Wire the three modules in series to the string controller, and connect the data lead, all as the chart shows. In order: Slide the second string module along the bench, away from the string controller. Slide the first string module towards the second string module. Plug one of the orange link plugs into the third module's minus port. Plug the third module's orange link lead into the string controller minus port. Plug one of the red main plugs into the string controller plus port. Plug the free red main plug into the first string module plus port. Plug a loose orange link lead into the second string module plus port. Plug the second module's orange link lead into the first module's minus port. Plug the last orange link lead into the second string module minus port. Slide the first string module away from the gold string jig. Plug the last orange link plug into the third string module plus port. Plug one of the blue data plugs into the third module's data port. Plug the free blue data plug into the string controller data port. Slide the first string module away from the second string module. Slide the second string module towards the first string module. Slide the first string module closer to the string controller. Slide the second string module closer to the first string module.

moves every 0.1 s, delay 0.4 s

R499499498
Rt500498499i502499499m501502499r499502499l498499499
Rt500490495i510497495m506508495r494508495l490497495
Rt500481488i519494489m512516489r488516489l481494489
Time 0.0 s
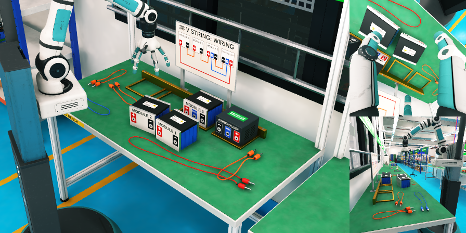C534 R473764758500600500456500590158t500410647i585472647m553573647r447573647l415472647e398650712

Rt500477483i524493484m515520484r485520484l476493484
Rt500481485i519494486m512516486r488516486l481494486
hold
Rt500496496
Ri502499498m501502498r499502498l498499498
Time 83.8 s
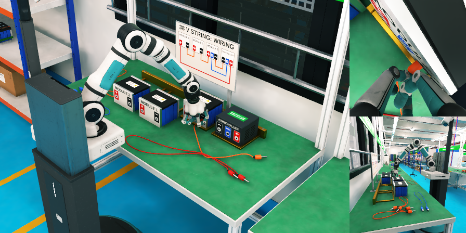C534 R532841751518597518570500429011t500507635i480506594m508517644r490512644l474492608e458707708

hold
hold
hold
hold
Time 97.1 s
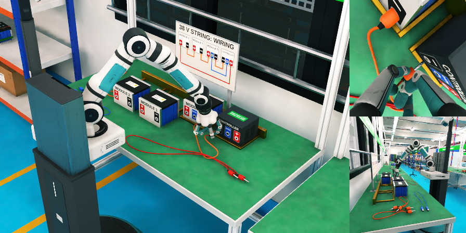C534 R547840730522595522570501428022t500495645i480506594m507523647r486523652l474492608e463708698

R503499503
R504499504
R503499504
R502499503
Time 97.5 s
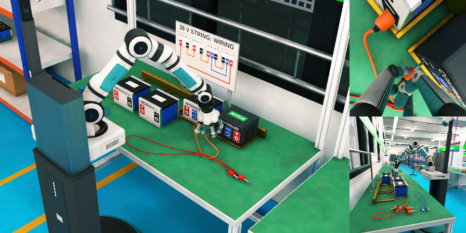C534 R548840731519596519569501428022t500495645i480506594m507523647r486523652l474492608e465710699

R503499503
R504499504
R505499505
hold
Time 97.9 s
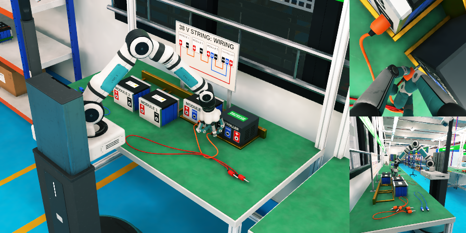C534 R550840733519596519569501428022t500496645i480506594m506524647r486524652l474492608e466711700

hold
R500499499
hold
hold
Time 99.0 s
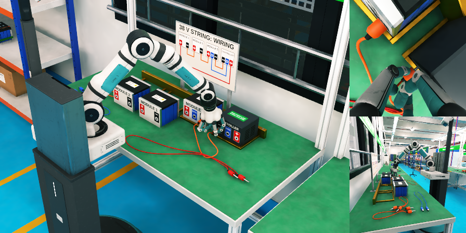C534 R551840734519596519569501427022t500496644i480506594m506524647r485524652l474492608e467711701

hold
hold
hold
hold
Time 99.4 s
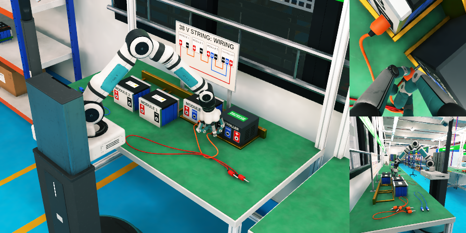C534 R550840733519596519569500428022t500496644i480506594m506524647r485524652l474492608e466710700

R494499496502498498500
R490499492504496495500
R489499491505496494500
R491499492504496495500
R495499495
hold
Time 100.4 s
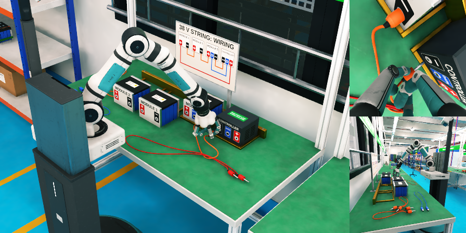C534 R545840729525593527573500432022t500496644i480506594m506524647r485524652l474492608e462707696

R503499502501498497500
R503499502501498498500
R503499502
R503499503
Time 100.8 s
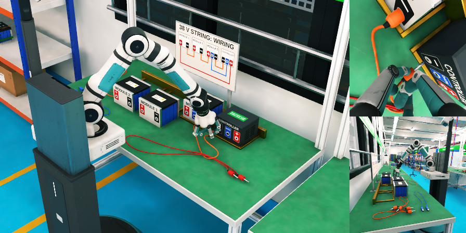C534 R546840729526593527574498433022t500496644i480506594m506524647r485524652l474492608e462707696

R503499504
R503499504
R504498504
R499499499
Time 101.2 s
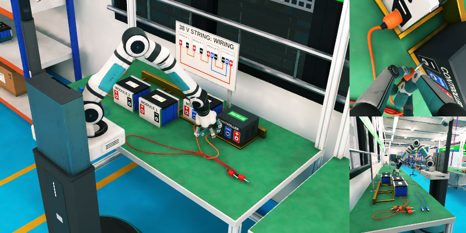C534 R547840731528592528576497435022t500496644i480506594m506524647r485524652l474492608e462707697

hold
hold
hold
hold
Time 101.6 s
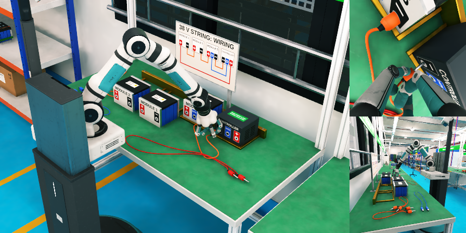C534 R548840731528592528575497434022t500497644i480506594m505525647r484524652l474492608e463708697

hold
R496498496
R492498492
R493499493
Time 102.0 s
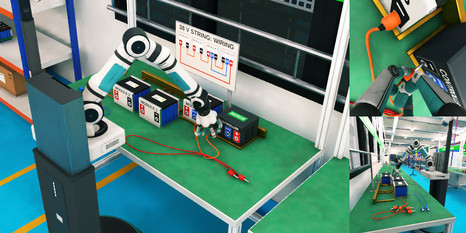C534 R548840731528592528576497435022t500497644i480506594m506525647r485524652l474492608e463708697

hold
hold
hold
hold
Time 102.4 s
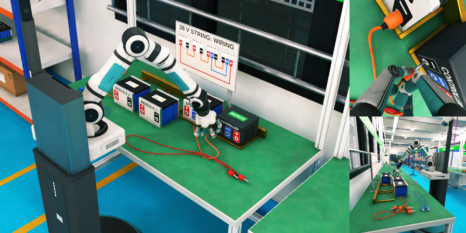C534 R546840730528592528576497435022t500497644i480506594m506525647r485524652l474492608e462707696

hold
R499499499
hold
R499499499
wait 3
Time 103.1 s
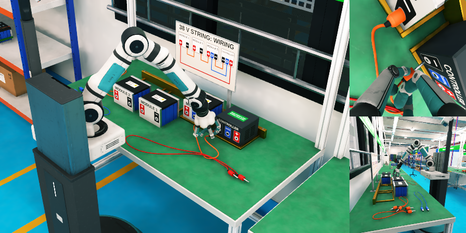C534 R546840729528592528576497435022t500497644i480506594m506525647r485524652l474492608e462707696

R500499500499501502500
R501499501497503504500
R502499502497504505500
R502498502497504505500
R501499501497504505500
R501499501497503505500
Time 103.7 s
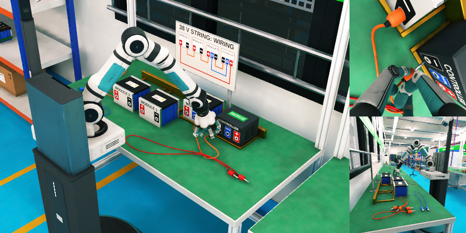C534 R546840729527593527575498434022t500497644i480506594m506525647r485524652l474492608e462707696

R502499502497503504500
R502499502497503503500
R503499503
R503499503
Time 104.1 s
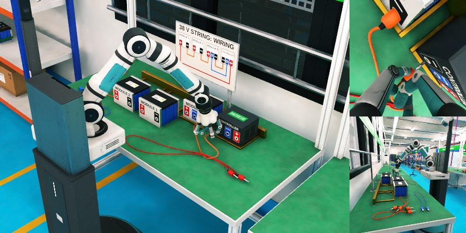C534 R547840730521596521571500429022t500497644i480506594m506525647r485524652l474492608e463708698

R503499503
R503499504
R503499504
R503499504
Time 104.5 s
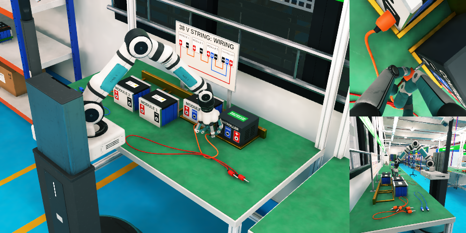C534 R548840731518597517569500427022t500497644i480506594m506525647r485524652l474492608e465710700

R503499503
R503499503
R504499504
R504499505
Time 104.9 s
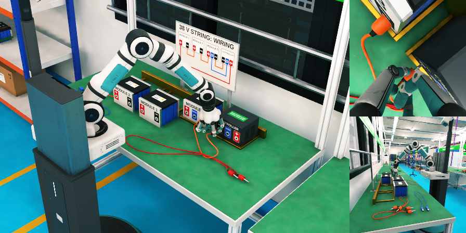C534 R550840733518597517569500427022t500497644i480506594m506525647r485524652l474492608e466711700

R503499503
R499499499t500503498i501501500m498481493
Rt500506494i502501502r503488496
Rt500507493r502488497
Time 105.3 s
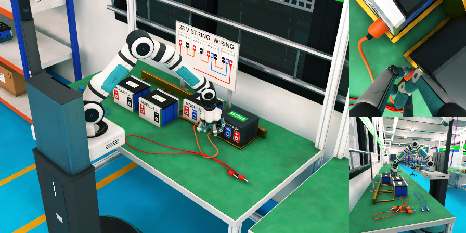C534 R551840734518597517569500427022t500497644i480506593m505525647r485524652l474492608e467712701

Rt500511491m498483493r502490497
Rt500517488
Rt500522484i501499501
R499499500t500513490i500499501m502501500r496504499
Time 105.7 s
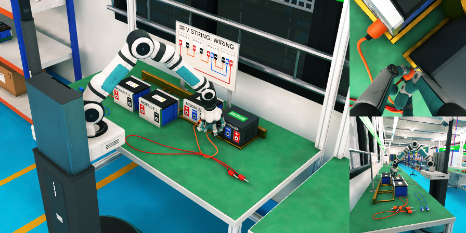C534 R551840734518597517569500427022t500494645i480507593m505523646r484522652l474492608e467712701

Rt500488500m506506500r495506499
Rt500490499i500499502m507504499r495506499
Rt500490498m509503499r495506499
Rt500489499m502500500r500499498
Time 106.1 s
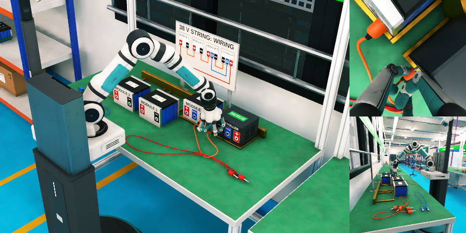C534 R551840734518597518569500427022t500495644i480507593m505524647r484522652l474492608e467712701

Rt500487502m497497501r504495497
Rt500490502i500501499m494495501r506492496
Rt500497500i500501498m493495501
Rt500501499i500502497m497498500r504496498
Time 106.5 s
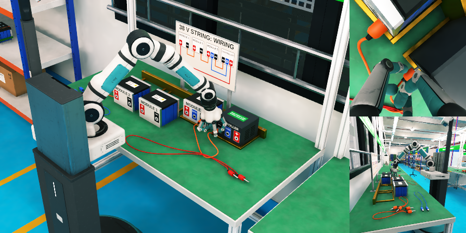C534 R551840734518597517569500427038t500487641i480506594m512529646r478529651l474492608e467712701

Rt500501500m498498499r505495497
Rt500498502i501502498m501499498r506493497
Ri501501500m503501498r507492496
Ri500500501m504502499r507492496
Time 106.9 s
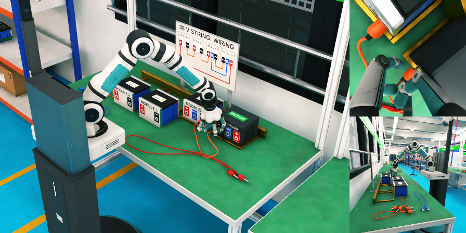C534 R551840734518597517569500427037t500477642i480506593m507526648r483523647l474492608e467712701

R499499500t500499501i500499502r505494497
R496500495501499500500i500498502m500500501
R494500490501498500500i500499501
R492500487500498499500r501496498
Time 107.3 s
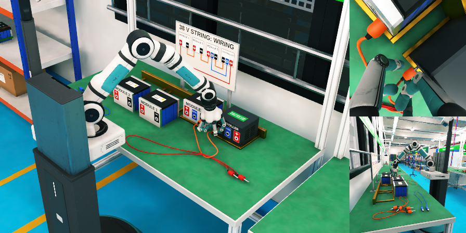C534 R551840734518597517569500427035t500476644i481508591m508525646r485521647l474492608e467712701

R493501487500498499500r498501501
R495500491t500501500m503497500r496504502
Rm505497500
Rm505497500r498503502
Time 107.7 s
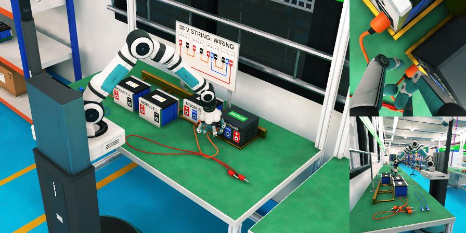C534 R550840731518597518570501429033t500475644i480507593m509526647r489517644l474492608e466711700

Rt500501500m503498500r499502501
Rt500506501m500495500r503497500
Rt500504503
Rt500505502m496493497r504494497
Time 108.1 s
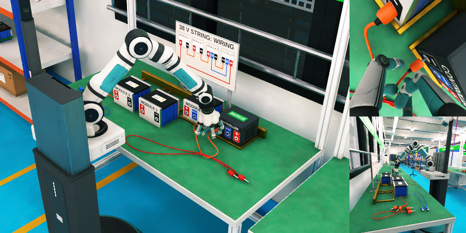C534 R548841729518597518571500430034t500476644i480507593m513523647r485520646l474492608e465710698

Rt500508499m495493497r505493497
Rt500510497m495493496r504493497
Rt500511496m496493496r504494498
Rt500511496m496492495r504494497
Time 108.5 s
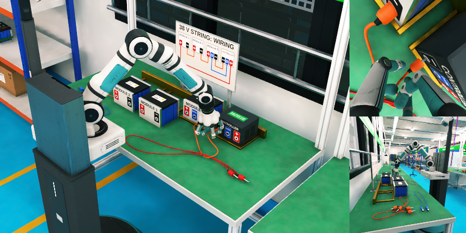C534 R548841729518597518571500430028t500480646i480507593m514519647r487518646l474492608e465710698

Rt500511495m497492495r504495497
Rt500512493m498491496r504495497
Rt500512492m500491496r504495497
Rt500511493m502493498
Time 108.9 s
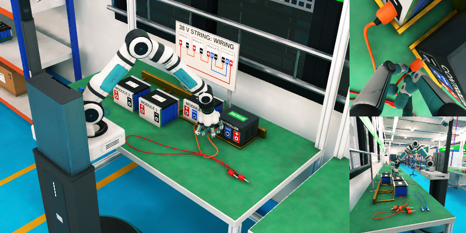C534 R548841728518597518571500429011t500490644i480507593m509514644r492511643l474492608e465710698

hold
Rm503494499r504494497
R500499500
R502499503
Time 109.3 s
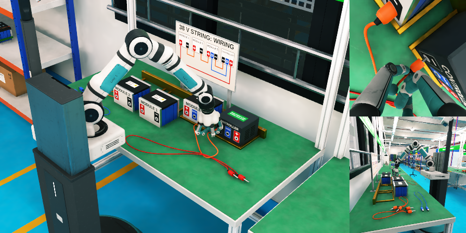C534 R548841728518597518571500429006t500493644i480507593m506513642r494509642l474492608e465710698

R505500506
R507499508
R509499508
R510499510
R510499510
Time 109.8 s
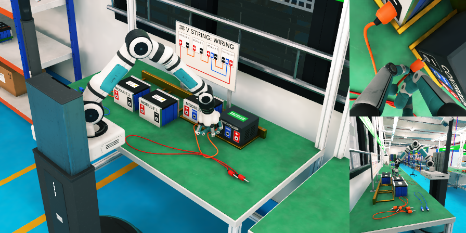C534 R548841729518597518571500429006t500493644i480507593m506513642r494509642l474492608e466710698

R510500510
R511499511
Rr508496496
R509500509
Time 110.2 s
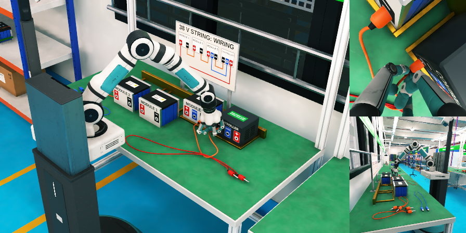C534 R551841731517597518571500429005t500493644i480507593m505513642r494509642l474492608e467712700

hold
hold
R505500505501500499500
R501500502
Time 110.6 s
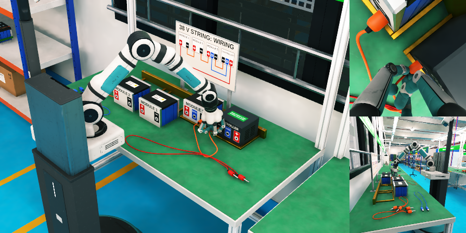C534 R551841732516597518571501429006t500493644i480507593m501513641r489507642l474492608e468713700

R498500499500500500500
R496500497
R496500497
Rm505493499
hold
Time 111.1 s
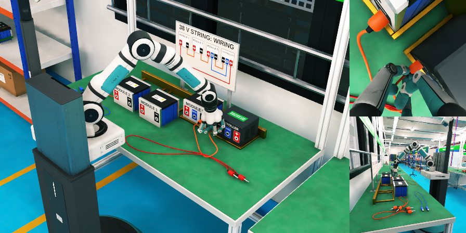C534 R551840732517597518571501429006t500494643i480507593m502513641r490508642l474492608e468712700

hold
Rt500493501m503503500r499507502
Rm504502500
Rt500493501r499507502
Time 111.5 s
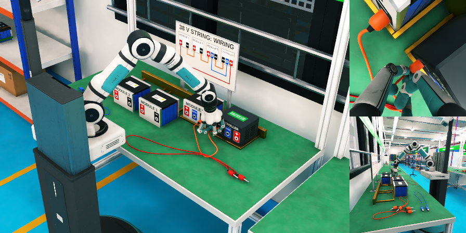C534 R551840731517597518571501429005t500494643i480507593m503513642r490507642l474492608e467712700

Rt500493501m504502500r497506502
Rt500493501m503503500r496506502
Rt500493501m502504500r496506502
Rt500493501m502504500r496505502
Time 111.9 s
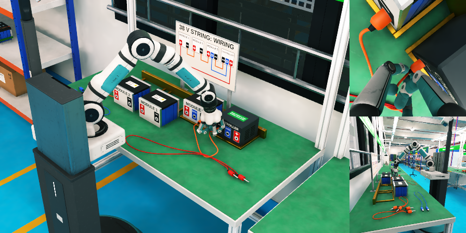C534 R550841731516597518571501429013t500489644i480507593m506514642r490512644l474492608e467711700

Rt500493500m502504500
Rm506505503
Rt500498499m505502503
Rt500501498m503500502r500501500
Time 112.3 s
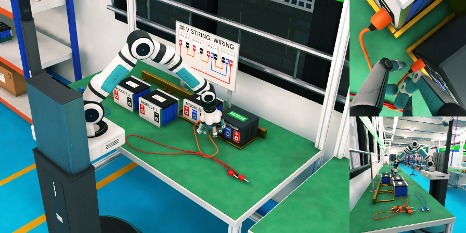C534 R550841731516597518571501429025t500481645i480507593m509517642r486519646l474492608e467711700

Rt500502499m501499502
R499497499m501500502
R495487496
R492476491500501500500
